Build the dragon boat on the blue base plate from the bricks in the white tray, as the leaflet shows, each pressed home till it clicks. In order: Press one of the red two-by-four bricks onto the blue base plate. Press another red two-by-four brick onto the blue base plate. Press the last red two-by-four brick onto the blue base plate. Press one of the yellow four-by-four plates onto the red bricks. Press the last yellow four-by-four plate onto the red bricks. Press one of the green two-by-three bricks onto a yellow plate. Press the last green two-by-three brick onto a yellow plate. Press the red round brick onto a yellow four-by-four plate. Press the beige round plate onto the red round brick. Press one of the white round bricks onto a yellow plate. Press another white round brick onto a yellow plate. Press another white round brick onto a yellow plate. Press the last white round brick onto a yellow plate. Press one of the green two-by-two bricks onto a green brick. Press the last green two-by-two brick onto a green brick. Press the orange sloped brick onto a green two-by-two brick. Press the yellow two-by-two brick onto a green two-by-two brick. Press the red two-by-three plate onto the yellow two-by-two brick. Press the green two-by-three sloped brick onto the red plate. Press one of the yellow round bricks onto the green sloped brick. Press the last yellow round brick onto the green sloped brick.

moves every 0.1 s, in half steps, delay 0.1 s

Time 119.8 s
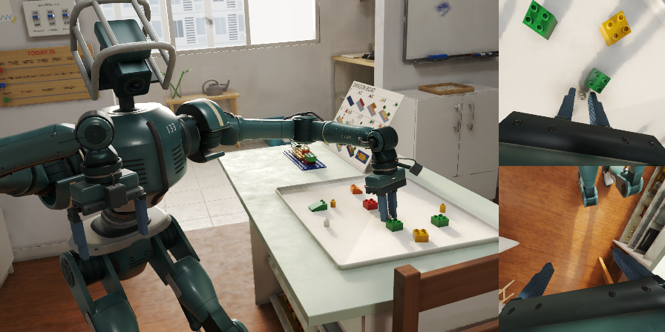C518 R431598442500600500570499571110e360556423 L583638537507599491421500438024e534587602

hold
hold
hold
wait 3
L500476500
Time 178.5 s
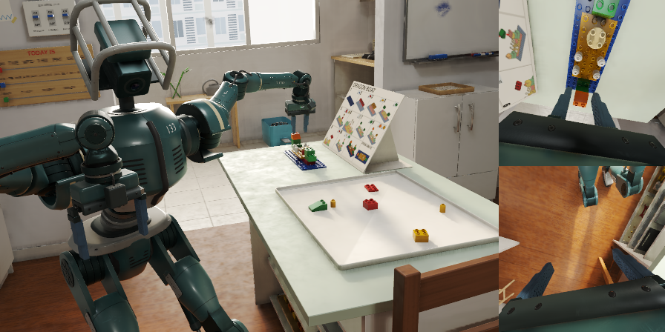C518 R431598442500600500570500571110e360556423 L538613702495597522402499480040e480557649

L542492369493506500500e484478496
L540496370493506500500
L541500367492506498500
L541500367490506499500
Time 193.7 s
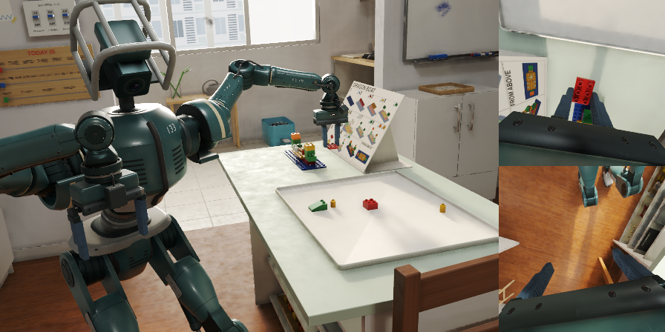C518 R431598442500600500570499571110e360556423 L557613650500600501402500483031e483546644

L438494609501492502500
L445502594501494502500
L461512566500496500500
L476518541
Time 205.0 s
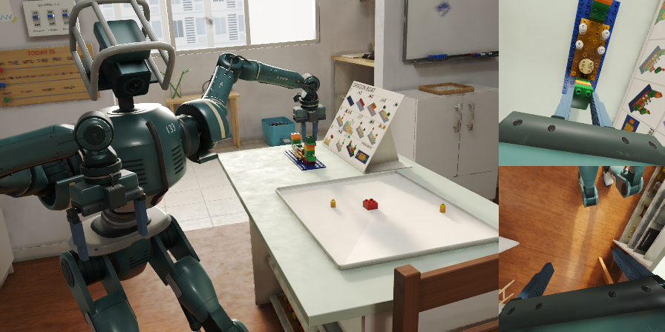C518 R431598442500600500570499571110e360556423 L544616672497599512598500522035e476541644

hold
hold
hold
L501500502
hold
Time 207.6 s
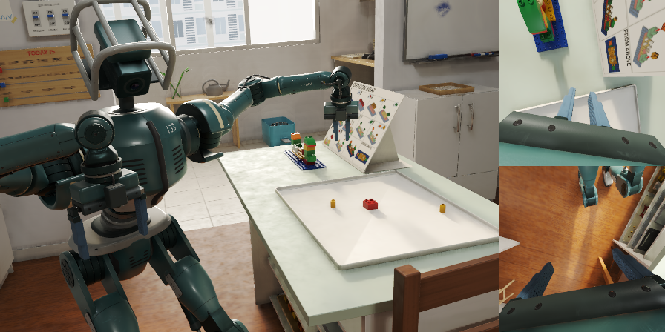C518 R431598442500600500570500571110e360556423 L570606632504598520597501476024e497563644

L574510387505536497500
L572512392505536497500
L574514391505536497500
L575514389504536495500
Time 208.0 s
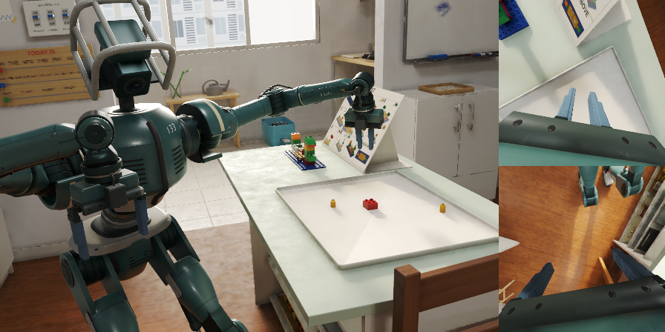C518 R431598442500600500570500571110e360556423 L585609609510597522588502452024e515572632

L574516387506536494500
L573516390506536494500e558532403
L573518390505536492500e550520401
L575520389505538492500
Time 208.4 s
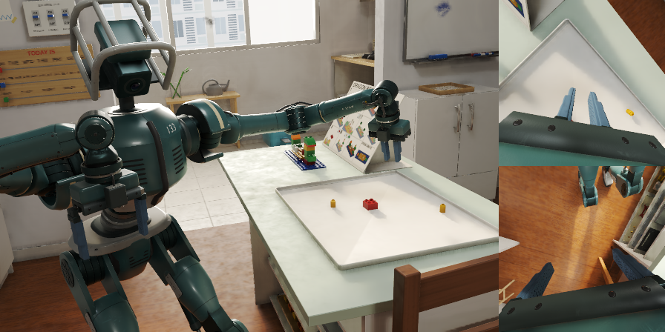C518 R431598442500600500570500571110e360556423 L602613582519596521570502428024e533583607

L575528389505538492500
L574530391503536493500
L567538403503532493500
L556548419502526492500
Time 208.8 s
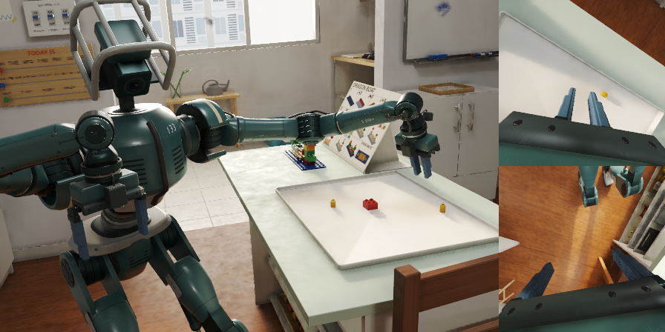C518 R431598442500600500570500571110e360556423 L616618562527595518551502414024e538584589

L537550449501518495500
L518546480
L509530499
L504514502
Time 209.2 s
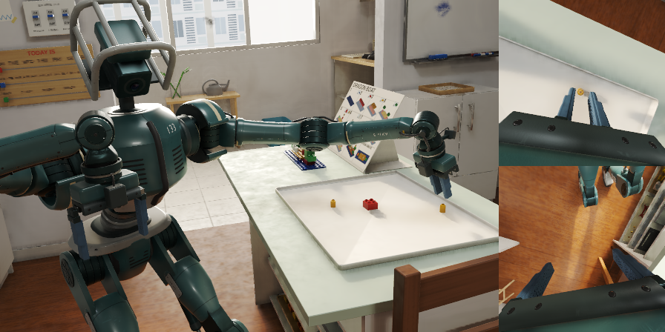C518 R431598442500600500570500571110e360556423 L623629550531594515539502408024e539586574

hold
hold
hold
hold
L499510503499500498500
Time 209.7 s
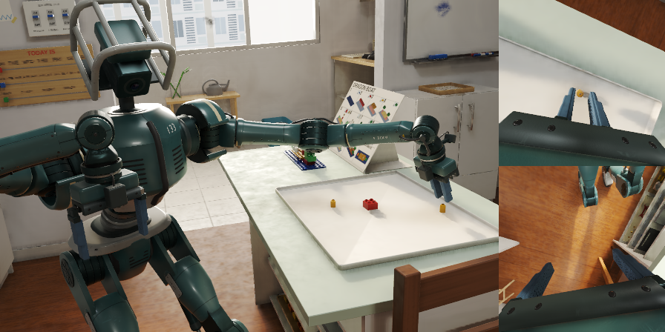C518 R431598442500600500570500571110e360556423 L624630550532594515539502408024e539586574

L499520503
L499530503
L499532498
L501528497
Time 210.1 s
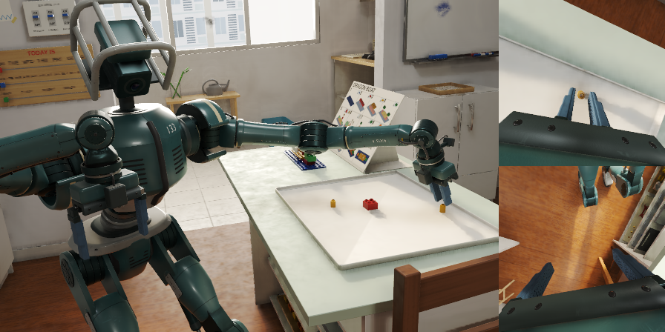C518 R431598442500600500570500571110e360556423 L624634550532593515539501408024e539588575

L502520499
L500510500
hold
hold
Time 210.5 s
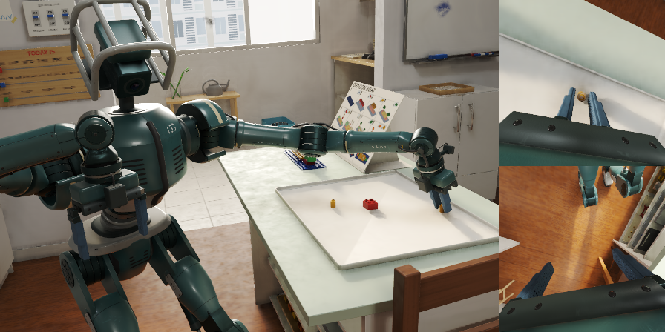C518 R431598442500600500570499571110e360556423 L624638550532593515539501408024e538590575

L500500500500500500475
hold
hold
hold
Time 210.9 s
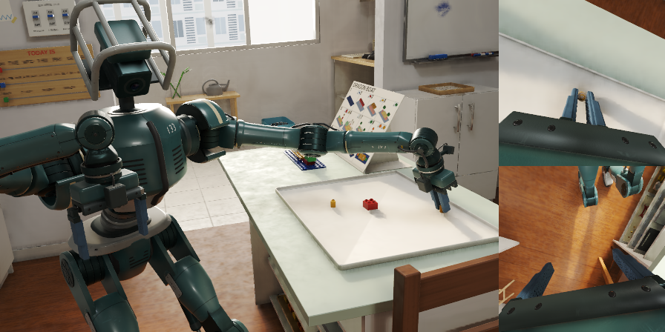C518 R431598442500600500570499571110e360556423 L624638550532593515539501408015e538590575

hold
hold
L498476504
L493452511
L476436538500502500500
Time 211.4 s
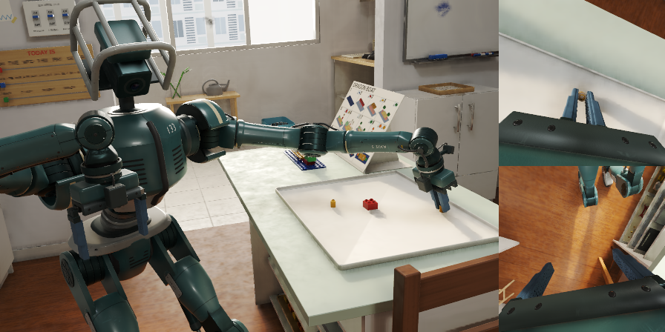C518 R431598442500600500570500571110e360556423 L623635550533593515539501408014e539588577

L457438564
L442446589501504502500
L434454599499504503500
L429460607499504503500
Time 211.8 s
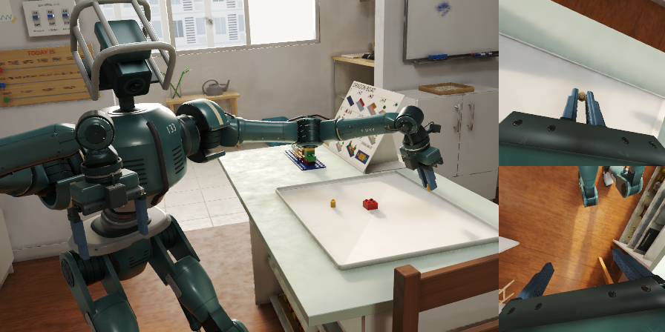C518 R431598442500600500570499571110e360556423 L616624562533593514537501407014e536587595

L426464609499504503500
L426470609501504502500
L426472609500504500500
L427474610498506501500
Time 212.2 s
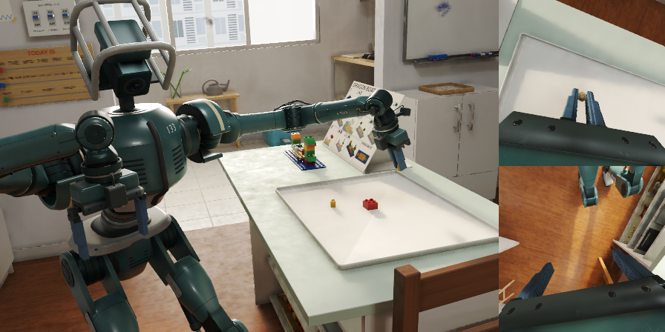C518 R431598442500600500570499571110e360556423 L599615587534593514534501406014e520576628

L427476610499506503500
L427480610499504503500e395428566
L426482609499504503500e393448556
L429482609500504500500
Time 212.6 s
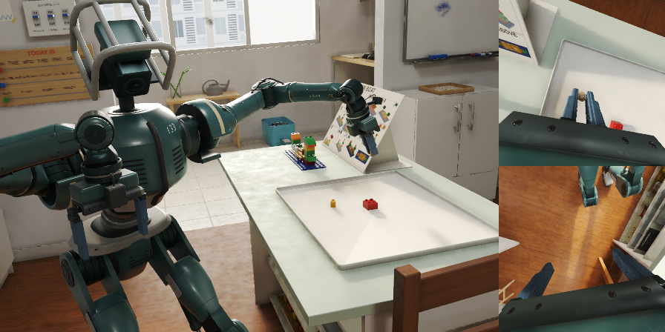C518 R431598442500600500570499571110e360556423 L586611607534593512531501405014e503563640

L429484609500504500500
L427486610500504500500
L425488611500504500500e397494523
L427488610501506502500e405506518
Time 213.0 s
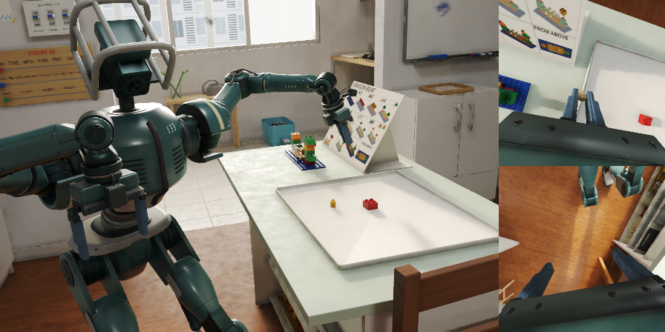C518 R431598442500600500570499571110e360556423 L569607633534593510528501404014e475555650

L430490611e411512512
L428494612501504502500
L429496609500504500500
L434500599500504500500
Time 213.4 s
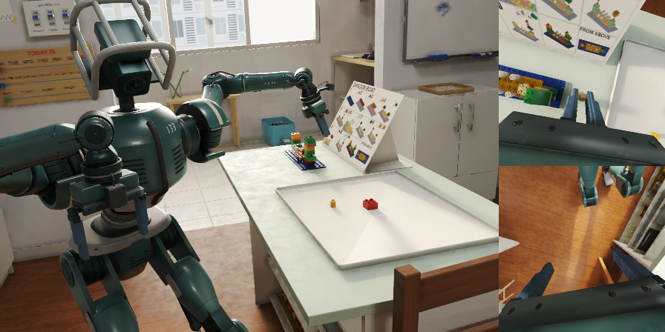C518 R431598442500600500570499571110e360556423 L553605657534594509524501403014e458558651

L445504586500504500500e457532503
L460512562e474554507
L475518539e488558507
L487514517e498534504
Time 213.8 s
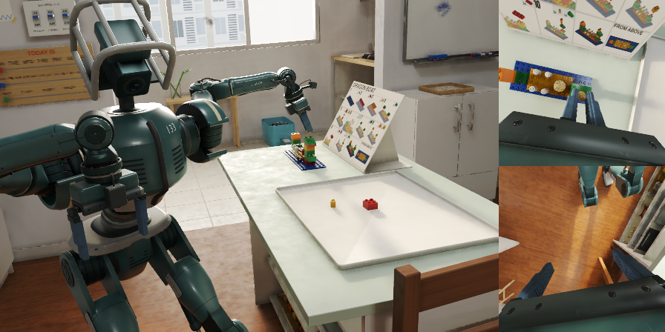C518 R431598442500600500570499571110e360556423 L544606672535593508522500402014e452564652

Le501514502
hold
hold
L502506499
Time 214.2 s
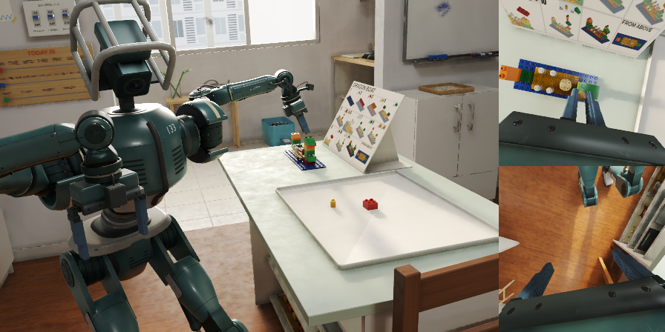C518 R431598442500600500570499571110e360556423 L542607674534594508522500402014e451569653

L503510498501500502500
L503510498
L502508499
hold
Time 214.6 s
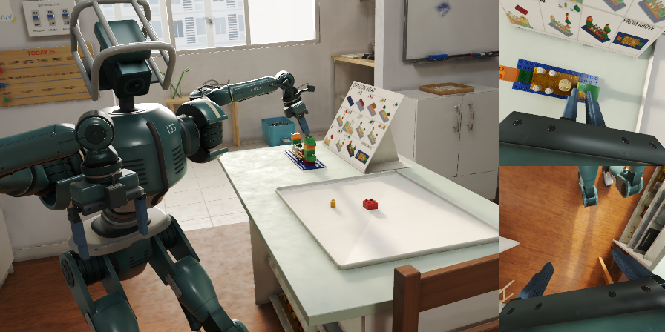C518 R431598442500600500570500571110e360556423 L542609674533594509522501402014e451570653

hold
L500502500
hold
L500504500
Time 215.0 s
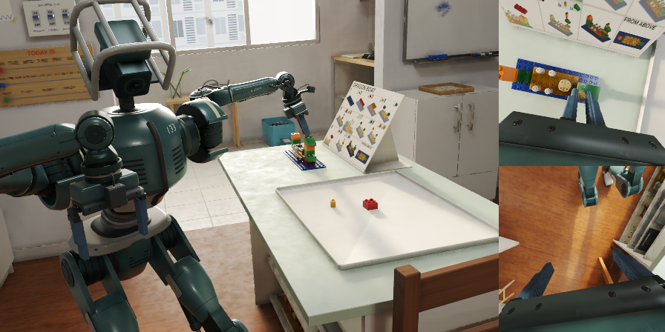C518 R431598442500600500570499571110e360556423 L542610674534594509522501402014e451570653

L500504500
L500510500
L501516502
hold
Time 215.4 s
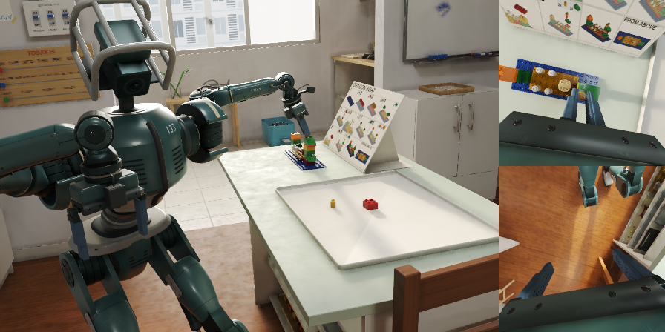C518 R431598442501600500570499571110e360556423 L542610674534594509522501402014e451570653

hold
hold
L501510502500500500500
L501504502
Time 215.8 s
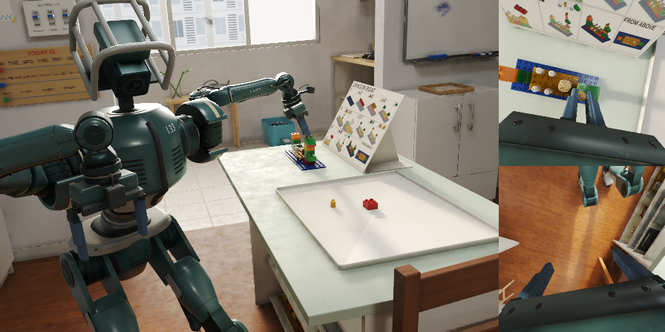C518 R431598442501600500570499571110e360556423 L542610674535593509522501402014e451570653

L500502500e498512501
L498502501e501516502
hold
L497502502
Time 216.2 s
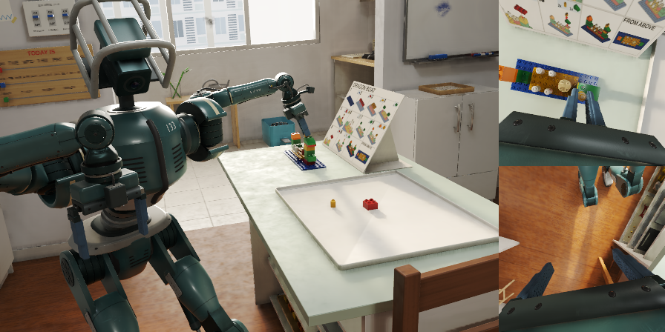C518 R431598442500600500570499571110e360555423 L542610674535593509522501402014e451572653

L499504503
hold
L500504500
L502506499
L503510501
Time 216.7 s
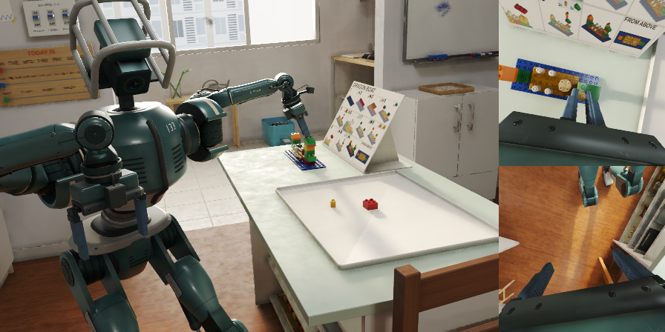C518 R431598442500600500570499571110e360555423 L542610674535593509522501402014e451572653

L503512501
L503510501
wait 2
L502506499
L500502500498500501510
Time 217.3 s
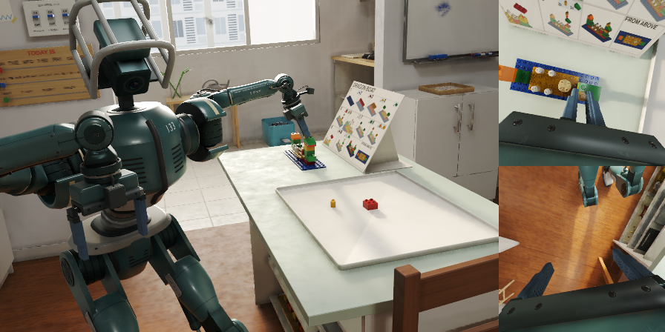C518 R431598442501600500570499571110e360555423 L542611674535593509522501403014e451572653

L500502500498500501506
L500502500500500500500
hold
hold
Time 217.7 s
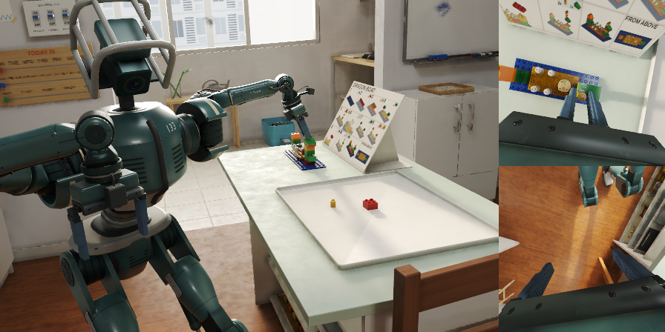C518 R431598442500600500570499571110e360555423 L542611674535593509522501402020e451572653

hold
L500474500
L502450492500500500504e507486500
L505450455501502502500
L508468410499502503500e510500501
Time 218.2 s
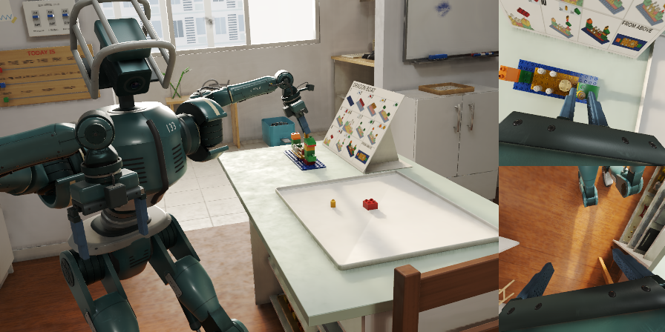C518 R431598442500600500570500571110e360555423 L542606673535593509522501403023e451571653

L511486381498502504500e515512502
L513498368498504504500e525510503
L513506363499504505500
L511512362499504505500
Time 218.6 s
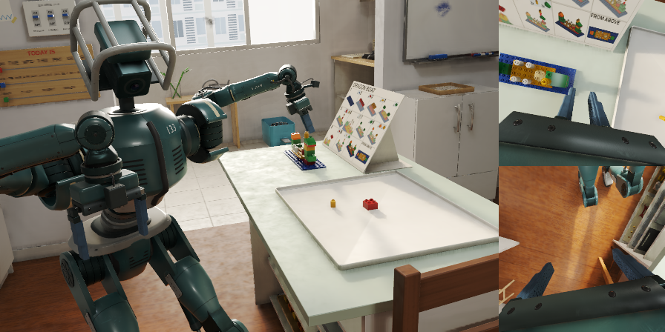C518 R431598442500600500570500571110e360556423 L545602647532594508520501402024e456570653

L513518363499504505500
L513520363497504507500e572490498
L513522363e581492495
L513524363498502504500e593486488
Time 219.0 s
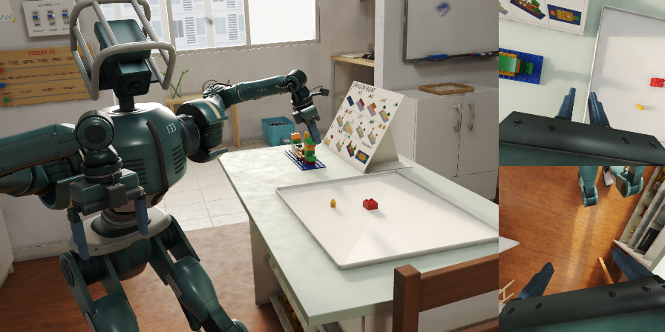C518 R431598442500600500570500571110e360556423 L547606619529596507518501402024e470568653

L511530364499504505500
L510534367499504505500
L511542369499504505500
L510548374498502504500
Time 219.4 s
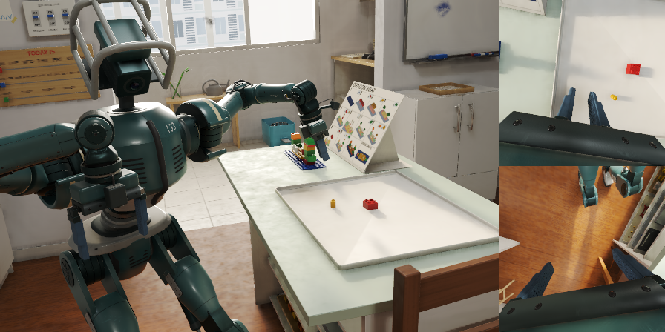C518 R431598442500600500570500571110e360555423 L549612590526596506516502401024e494567646

L510556393498502504500
L506564419
L504562453498502501500
L502548485
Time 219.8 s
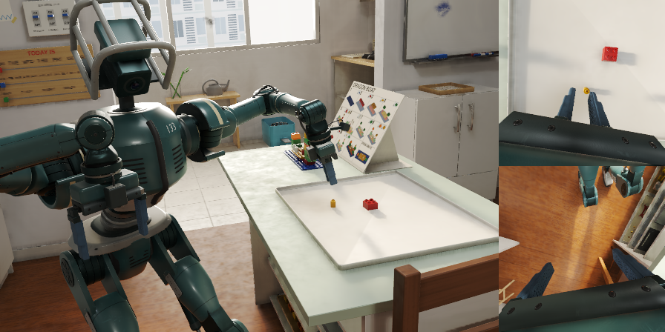C518 R431598442500600500570500571110e360555423 L551625570523597505514502401024e510571636

L502526499
L500510500
hold
hold
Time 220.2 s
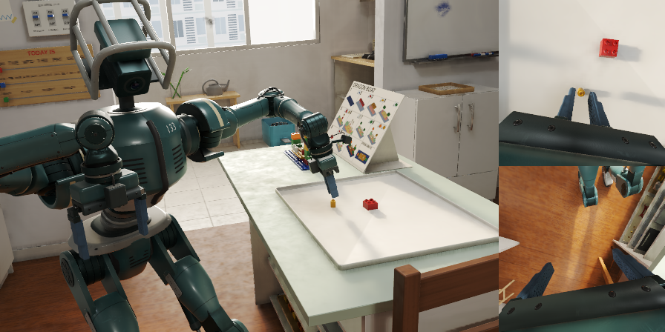C518 R431598442500600500570500571110e360555423 L551630569524597504514501401024e511571636

L501508502
L500520500
L498530501
L500532500
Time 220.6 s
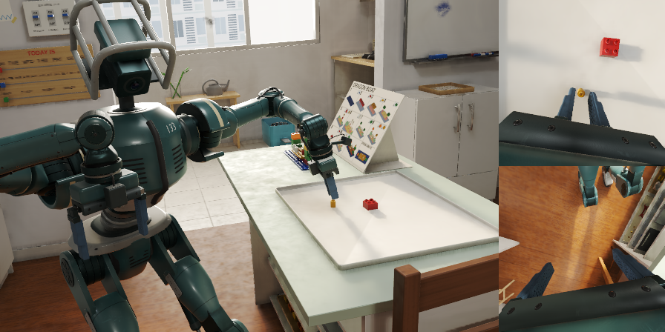C518 R431598442500600500570499571110e360555423 L551632569524597504514501401024e511571636

L500526500
L500518500
L500508500
hold
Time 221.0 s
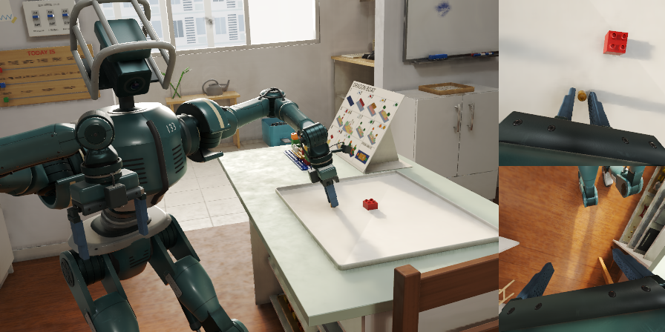C518 R431598442500600500570499571110e360555423 L551638569524597504514501401024e511571636

hold
L500500500500500500475
hold
hold
hold
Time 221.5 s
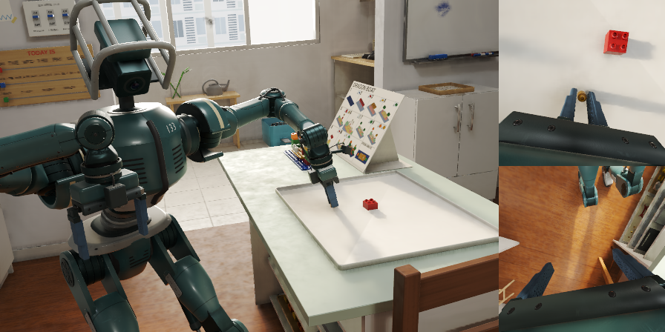C518 R431598442500600500570499571110e360555423 L551638569524597504514501401015e511571636

hold
hold
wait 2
L499476503
L500450512
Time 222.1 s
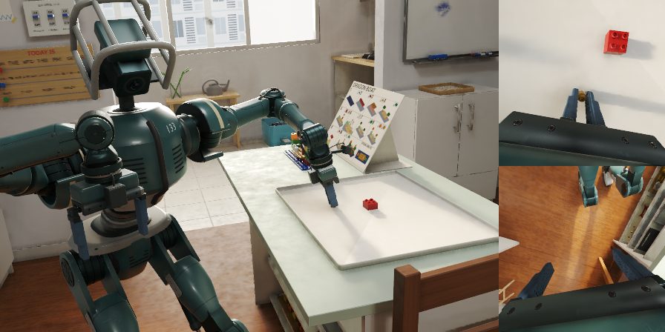C518 R431598442500600500570500571110e360555423 L551636569524597504514501401014e511571636

L498430539e459490530
L497426568500498500500
L496428596
L494438614500498500500
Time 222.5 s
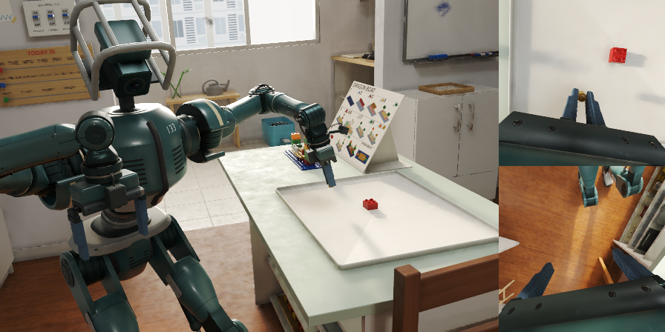C518 R431598442500600500570499571110e360556423 L551621582524597504515501401014e498567644

L495448625500496500500
L495456625e401490530
L494462628e412500521
L495466630503498501500
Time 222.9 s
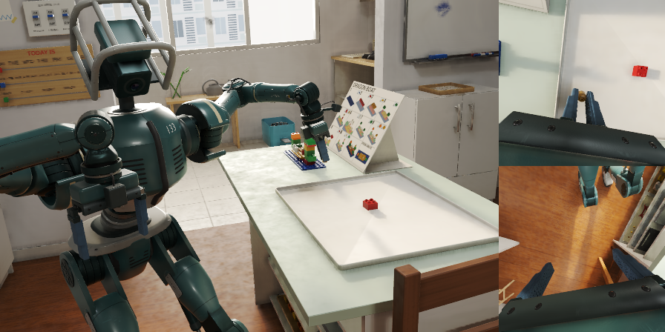C518 R431598442500600500570499571110e360556423 L549611609524597504516500401014e477564651

L493470631503496501500
L493472631
L493476631500496500500e453506503
L494480632e466510502
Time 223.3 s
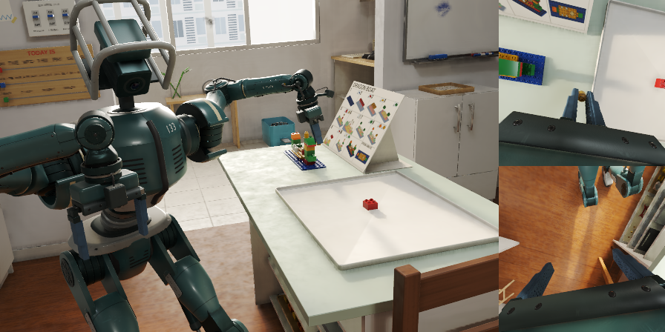C518 R431598442500600500570499571110e360556423 L548605636523597505519500402014e464564653

L494484632502496499500e479506501
L494486632e488502500
L496492620503498501500e500502500
L496500608501498502500
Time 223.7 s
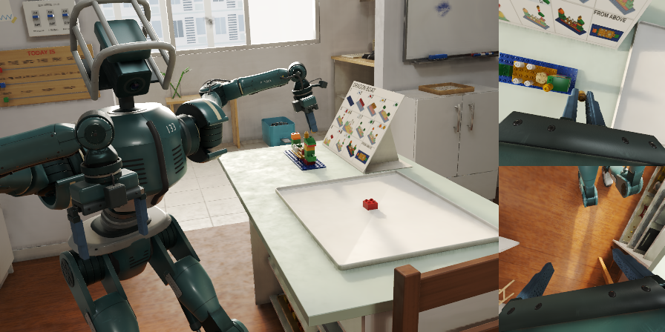C518 R431598442501600500570499571110e360556423 L547602660523597505520500402014e461565653

L498510574
L499518545502498499500
L502514518
L501506506
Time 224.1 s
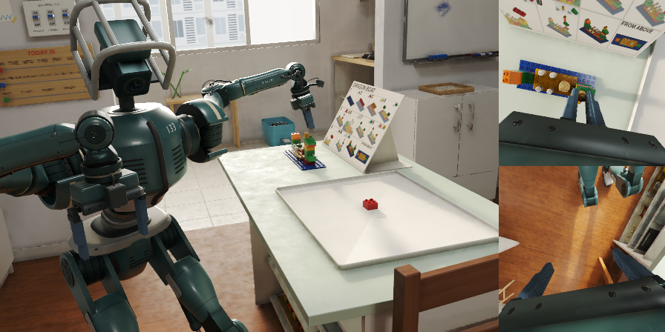C518 R431598442500600500570499571110e360556423 L546604675523597506522500402014e462566653

hold
hold
L499510498
L499518498
L500522500
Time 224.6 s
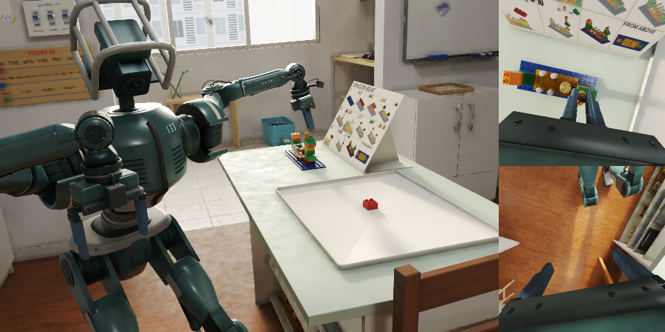C518 R431598442500600500570499571110e360556423 L546606675523597506522501402014e462567653

L500520500
L499514498
L497508499
hold
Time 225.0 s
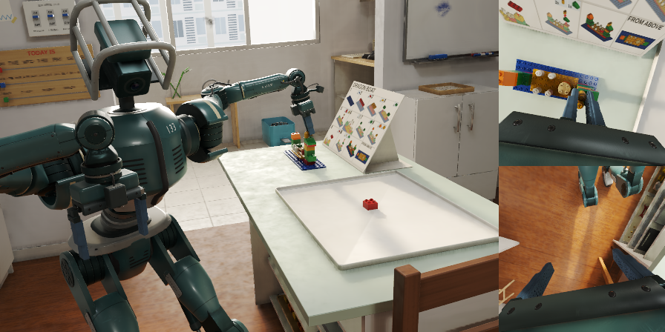C518 R431598442500600500570500571110e360556423 L546609674523597506522501402014e461568653

L500502500
L500502500
L500502500
L500504500
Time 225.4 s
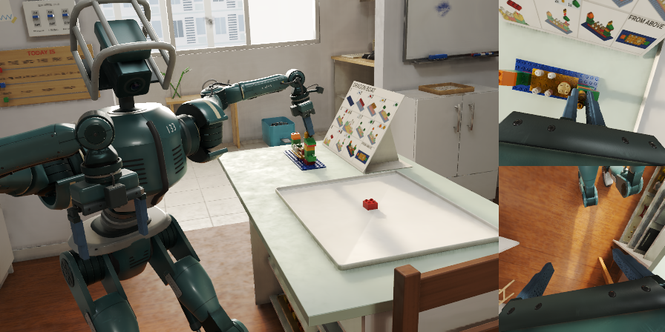C518 R431598442500600500570500571110e360556423 L546610675523597506522501402014e461568653

L500506500
L500510500
L500514500
hold
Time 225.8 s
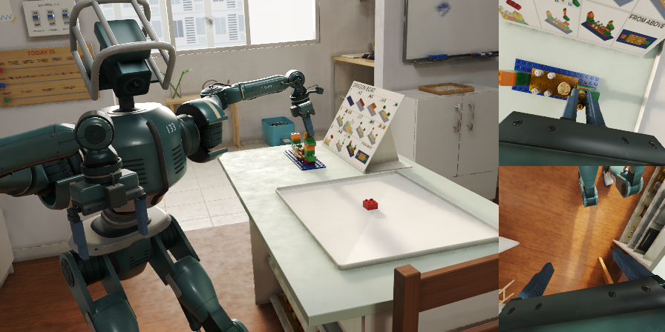C518 R431598442500600500570499571110e360556423 L546611675523597506522501402014e461568653

hold
hold
L500504500
L500502500499500503510
L500500500499500503506
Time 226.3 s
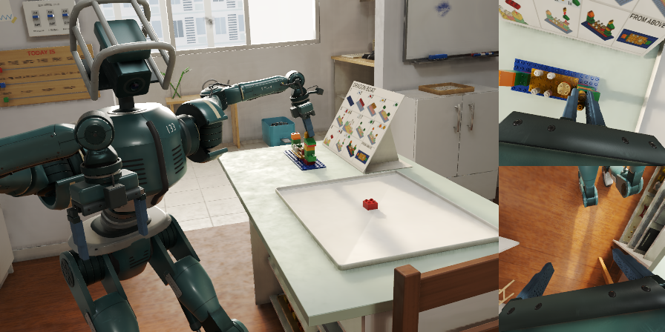C518 R431598442500600500570499571110e360556423 L546611675523597506522501402014e461568653

L500500500500500500500
L500498500
hold
hold
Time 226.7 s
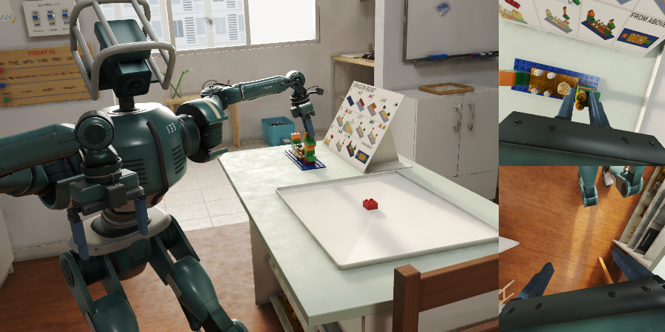C518 R431598442500600500570499571110e360556423 L546611675523597506522501402021e461568653

hold
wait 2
L501476497
L500448493500500500540e506486499
L495422473500500500540e501478497
